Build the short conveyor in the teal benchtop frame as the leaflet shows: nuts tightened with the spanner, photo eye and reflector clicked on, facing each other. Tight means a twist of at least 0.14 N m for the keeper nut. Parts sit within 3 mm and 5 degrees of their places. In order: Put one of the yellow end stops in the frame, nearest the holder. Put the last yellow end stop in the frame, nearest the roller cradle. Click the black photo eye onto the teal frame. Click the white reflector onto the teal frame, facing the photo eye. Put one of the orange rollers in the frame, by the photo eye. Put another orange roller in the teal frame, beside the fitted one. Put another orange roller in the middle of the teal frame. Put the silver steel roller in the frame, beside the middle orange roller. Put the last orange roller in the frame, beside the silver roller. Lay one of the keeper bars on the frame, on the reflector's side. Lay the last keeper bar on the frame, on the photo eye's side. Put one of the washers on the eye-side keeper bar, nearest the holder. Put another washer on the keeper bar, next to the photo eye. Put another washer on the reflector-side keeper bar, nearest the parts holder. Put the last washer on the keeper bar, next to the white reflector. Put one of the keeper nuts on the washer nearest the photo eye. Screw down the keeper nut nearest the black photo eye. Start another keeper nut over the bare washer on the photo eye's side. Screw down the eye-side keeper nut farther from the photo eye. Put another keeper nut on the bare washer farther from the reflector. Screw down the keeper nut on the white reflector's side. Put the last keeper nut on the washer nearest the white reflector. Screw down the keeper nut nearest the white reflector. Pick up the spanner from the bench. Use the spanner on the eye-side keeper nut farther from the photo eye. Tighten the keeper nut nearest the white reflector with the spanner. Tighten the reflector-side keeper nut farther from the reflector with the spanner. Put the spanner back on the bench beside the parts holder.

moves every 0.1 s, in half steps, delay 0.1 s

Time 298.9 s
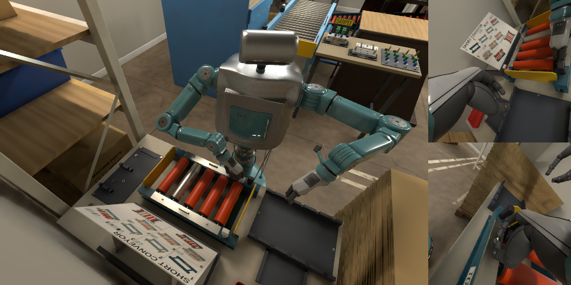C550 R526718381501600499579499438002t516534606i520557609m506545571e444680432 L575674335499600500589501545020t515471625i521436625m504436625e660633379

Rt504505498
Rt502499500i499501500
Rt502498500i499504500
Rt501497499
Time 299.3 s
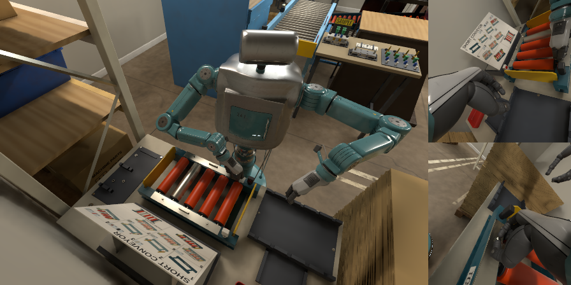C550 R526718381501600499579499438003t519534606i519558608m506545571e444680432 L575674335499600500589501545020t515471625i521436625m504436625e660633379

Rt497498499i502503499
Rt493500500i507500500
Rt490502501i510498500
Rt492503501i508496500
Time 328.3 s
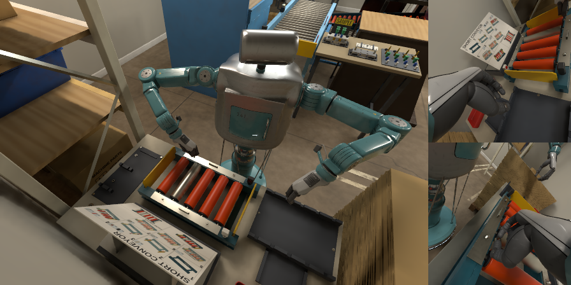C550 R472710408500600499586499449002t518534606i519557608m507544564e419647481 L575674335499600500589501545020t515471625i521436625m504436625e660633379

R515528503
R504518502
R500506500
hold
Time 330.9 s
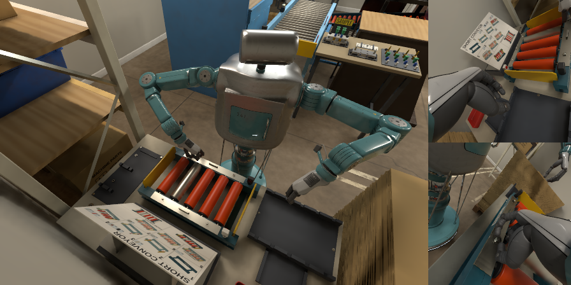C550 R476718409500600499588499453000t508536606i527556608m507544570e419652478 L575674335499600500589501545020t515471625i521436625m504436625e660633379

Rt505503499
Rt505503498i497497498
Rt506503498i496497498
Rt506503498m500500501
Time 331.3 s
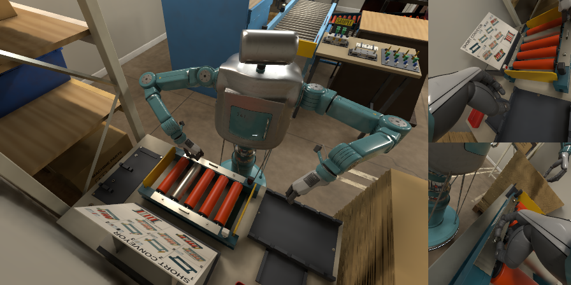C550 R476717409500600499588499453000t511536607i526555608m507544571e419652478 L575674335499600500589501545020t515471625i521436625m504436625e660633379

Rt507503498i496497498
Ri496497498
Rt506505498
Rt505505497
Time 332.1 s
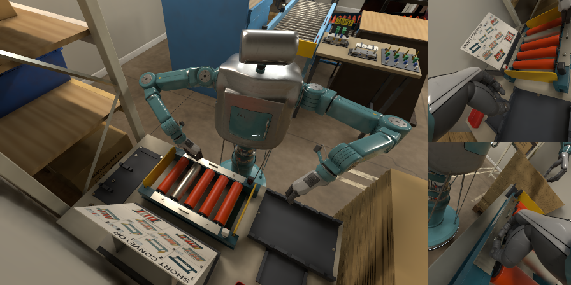C550 R475718408500600499588499453003t520533607i518559609m507544572e419652478 L575674335499600500589501545020t515471625i521436625m504436625e660633379

Rt493500500i507501500
Rt489502500i510497500
Rt489503500
Rt494504500i503495500
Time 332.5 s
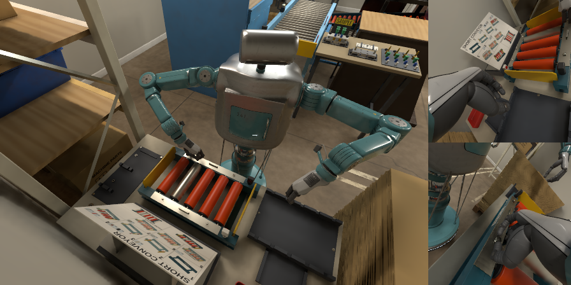C550 R476718409500600499588499453006t514532606i524561608m507544572e419652478 L575674335499600500589501545020t515471625i521436625m504436625e660633379

Rt501505499i499494499
Rt505507499i497493498
Rt505505499i496494498
Rt505504499i497496498
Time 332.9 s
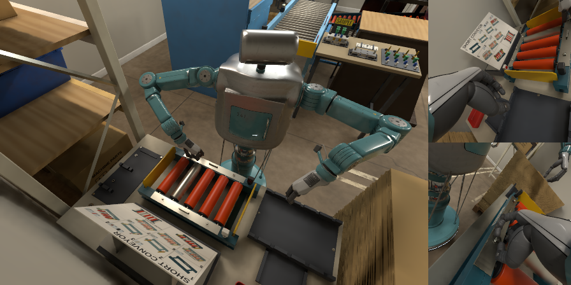C550 R476718409500600499588499453000t509536606i527555608m507544572e419652478 L575674335499600500589501545020t515471625i521436625m504436625e660633379

Ri497497498
Rt505503498i496497498
Rt506503498
Rt507503498i496497498
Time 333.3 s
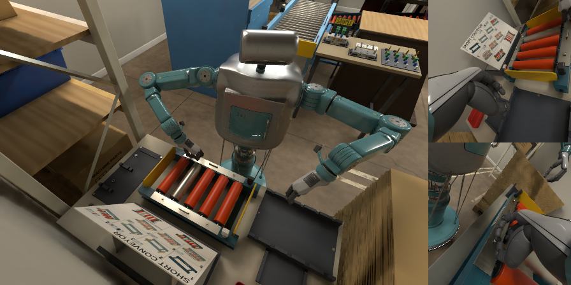C550 R476717409500600499588499453000t511536607i525555608m507544572e419652478 L575674335499600500589501545020t515471625i521436625m504436625e660633379

Rt507504497i497497497
Ri497497497
Rt505505497i498496498
Rt503500499i498500500
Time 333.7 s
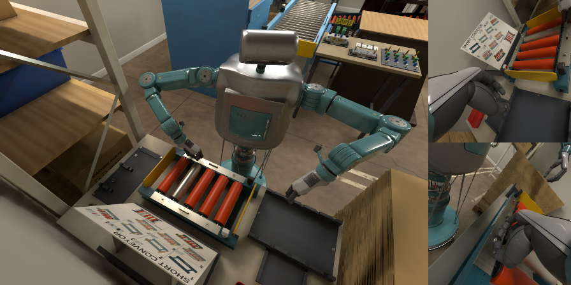C550 R475718408500600499588499453002t517534607i520557608m507544572e419652478 L575674335499600500589501545020t515471625i521436625m504436625e660633379

Rt503499499i499503500
Rt502498499i499505500
Rt500498499i501504499
Rt495499500i505502500
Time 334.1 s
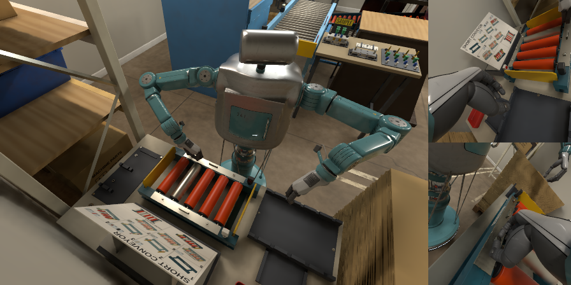C550 R476718409501600499588499453004t520533606i518560608m507544572e419652478 L575674335499600500589501545020t515471625i521436625m504436625e660633379

Rt490501500i509498500
Rt488502500i509496500
Rt492503500i505495500
Rt498504499i501495499
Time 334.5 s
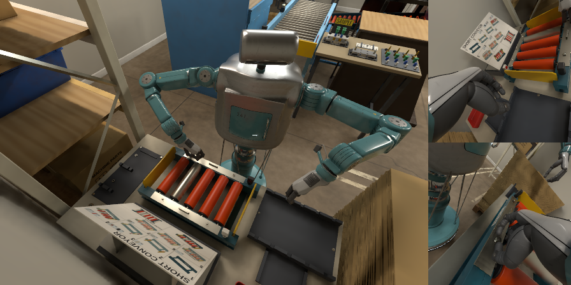C550 R476718409500600499588499453005t511532606i526560608m507544572e419652478 L575674335499600500589501545020t515471625i521436625m504436625e660633379

Rt503506499i497493498
Rt505507499i496493498
Rt505505500i497496499
Rt505503499
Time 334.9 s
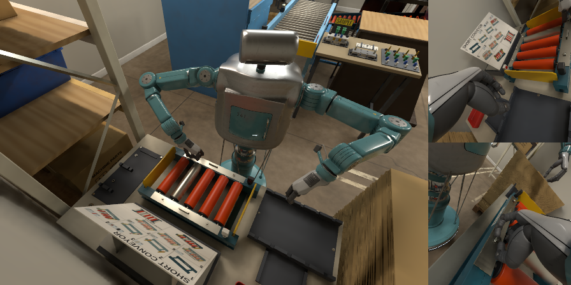C550 R476717409500600499588499453000t509536606i527554608m507544572e419652478 L575674335499600500589501545020t515471625i521436625m504436625e660633379

Rt505503498i496497498
Rt506503498i496497498
Rt506503498i496497498
Rt506504498i496497498
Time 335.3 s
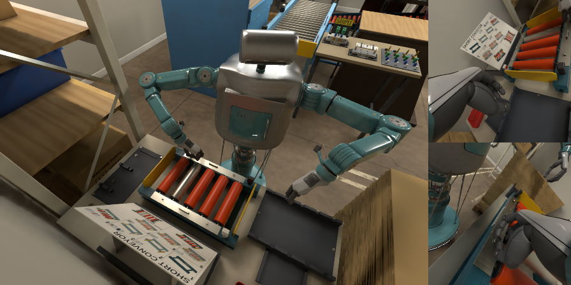C550 R476717409500600499588499453000t512535606i524555609m507544572e419652478 L575674335499600500589501545020t515471625i521436625m504436625e660633379

Rt506504498
Rt506504498
Ri499496498
Rt503499499i499502499
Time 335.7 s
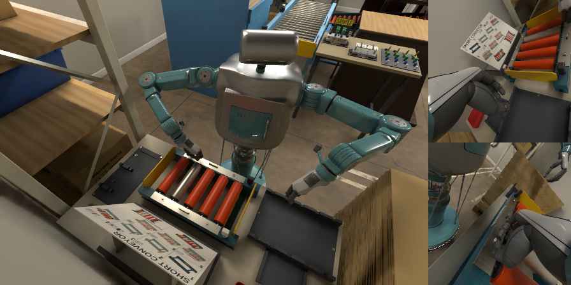C550 R475717408500600499588499453002t517534607i520557609m507544572e419652478 L575674335499600500589501545020t515471625i521436625m504436625e660633379

Rt503498499i499505499
Rt501498499
Rt497499500i503503500
Rt491500500i507500500
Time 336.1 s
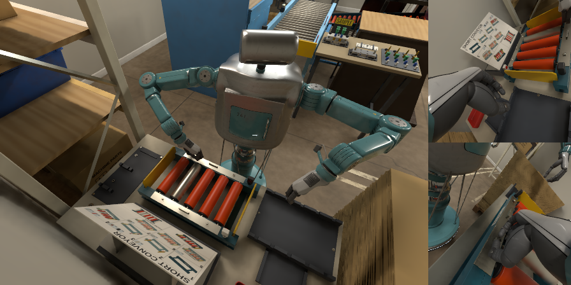C550 R476718409500600499588499453006t521532606i518561608m507544572e419652478 L575674335499600500589501545020t515471625i521436625m504436625e660633379

Rt489502500i510497500
Rt490503500i507496500
Rt496504500i503495500
Rt501506499i498494499
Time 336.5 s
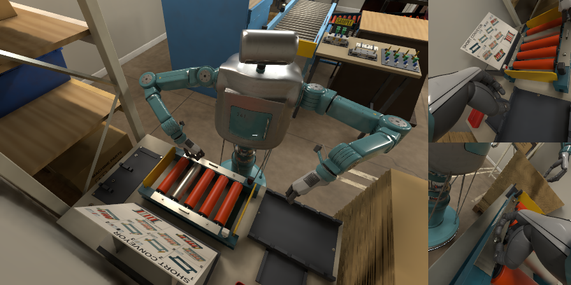C550 R476718409500600499588499453004t509533606i528559608m507544572e419652478 L575674335499600500589501545020t515471625i521436625m504436625e660633379

Rt505507498i496493498
Rt505505499
Ri497496499
Rt505503499
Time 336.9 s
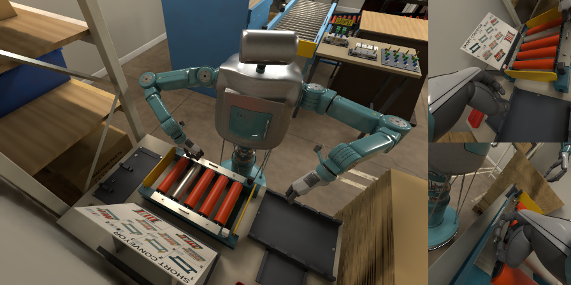C550 R476717409500600499588499453000t510537606i526554608m507544572e419652478 L575674335499600500589501545020t515471625i521436625m504436625e660633379

Rt505503498i496497498
Rt506503498i495497498
Rt506503498i495497498
R500502500t507504498
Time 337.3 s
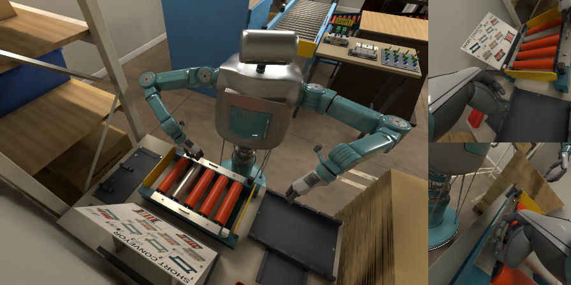C550 R476717409500600499588499453000t512535607i523556609m507544572e419652478 L575674335499600500589501545020t515471625i521436625m504436625e660633379

Ri498496497
Rt505505497
Rt503500499i499501499
Rt503499499i499504500
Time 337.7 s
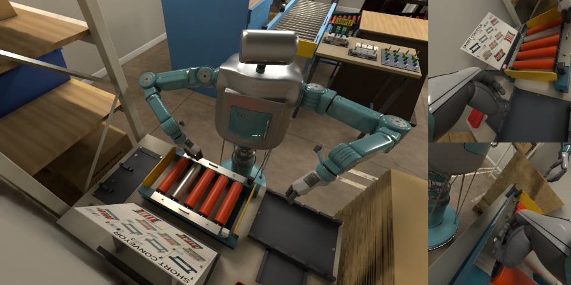C550 R475718408500600499588499453002t518534607i519557608m507544572e419652478 L575674335499600500589501545020t515471625i521436625m504436625e660633379

Rt502498499i499505500
Rt499498499i501504500
Rt494499500i505501500
Rt489501500i509498500
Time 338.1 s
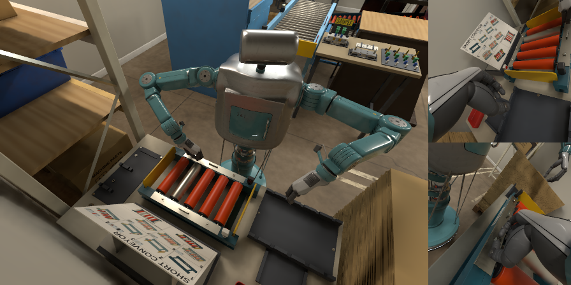C550 R476718409501600499588499453006t520532606i518562608m507544572e419652478 L575674335499600500589501545020t515471625i521436625m504436625e660633379

Rt489502500i509496500
R500500500t494503500i505495500
Rt500505500i500494499
Rt504507499i497493498
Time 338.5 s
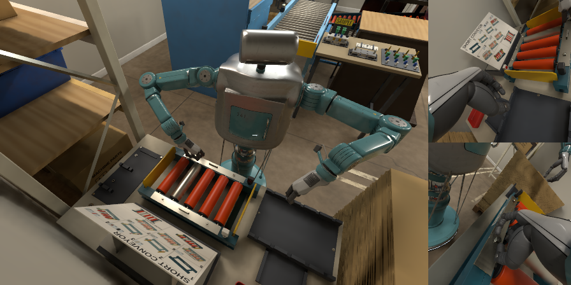C550 R476718409500600499588499453003t508533606i528558608m507544572e420652478 L575674335499600500589501545020t515471625i521436625m504436625e660633379

Rt504507499i496494498
Rt505504499
Ri497497498
Rt505503498i496497498
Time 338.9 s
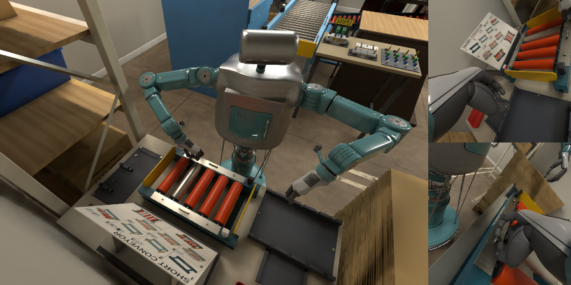C550 R476718409500600499588499453000t510537607i526554608m507544572e419652478 L575674335499600500589501545020t515471625i521436625m504436625e660633379

Rt506503498
Rt506503498i496497498
Rt506504498i496497498
Rt506504497i496497498
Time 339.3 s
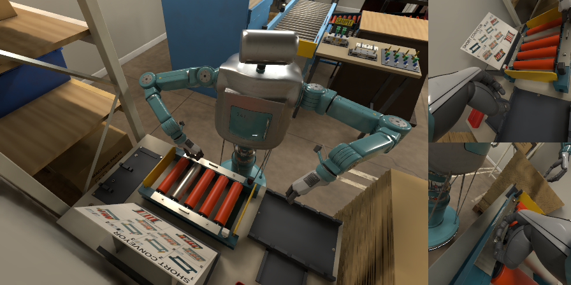C550 R476718408500600499588499453001t514534607i523556608m507544572e419652478 L575674335499600500589501545020t515471625i521436625m504436625e660633379

Rt506505497
hold
Rt503499499i500502500
Rt502498499i499505500
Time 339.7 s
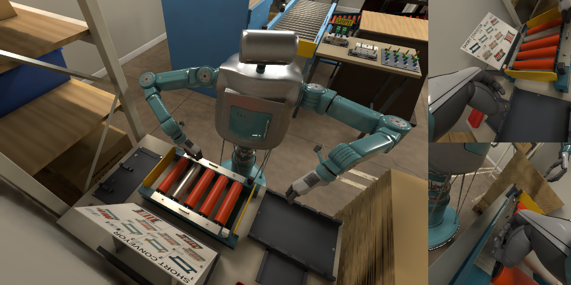C550 R475718408500600499588499453002t519534607i518557608m507544572e419652478 L575674335499600500589501545020t515471625i521436625m504436625e660633379

Rt500498499
Rt496499500i504503500
Rt490501500i508499500
Rt488502500i510497500
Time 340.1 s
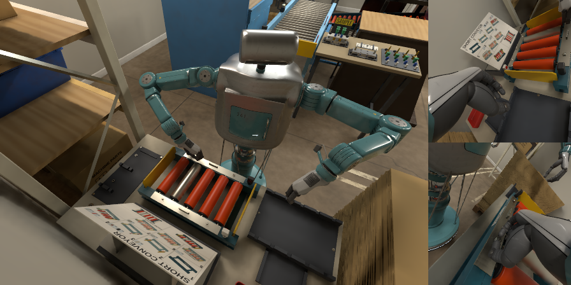C550 R476718409500600499588499453006t519531606i519562608m507544572e419652478 L575674335499600500589501545020t515471625i521436625m504436625e660633379

Rt491503500i506496500
Rt497504499i502495499
Rt503506499i498493498
Rt505507499i496493498
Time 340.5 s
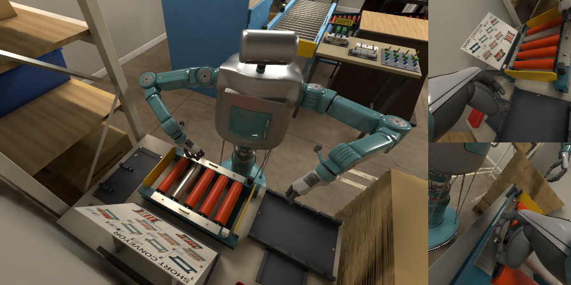C550 R476718409500600499588499453002t508534606i528558608m507544572e419652478 L575674335499600500589501545020t515471625i521436625m504436625e660633379

Rt505505499
Rt505503499
Ri497497498
Rt505503498i496497498
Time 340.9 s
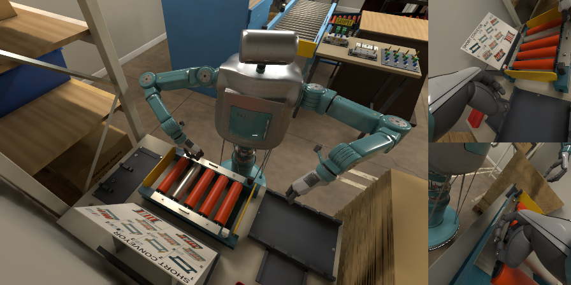C550 R476718409500600499588499453000t510536606i526555608m507544572e419652478 L575674335499600500589501545020t515471625i521436625m504436625e660633379

Rt506503498i496497498
Rt507503498i496497498
Rt507504498i497497498
Ri497496498
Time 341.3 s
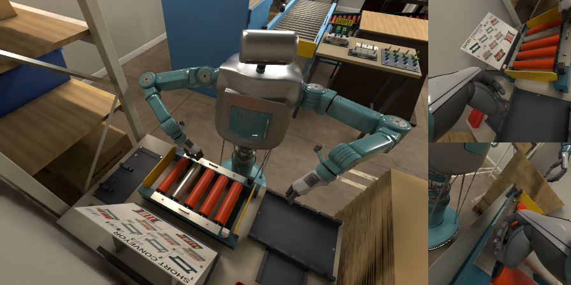C550 R476718408500600499588499453001t514535607i522556609m507544572e419652478 L575674335499600500589501545020t515471625i521436625m504436625e660633379

Rt505505498
Rt503499499i499501499
Rt502498499i499504500
Ri499505499
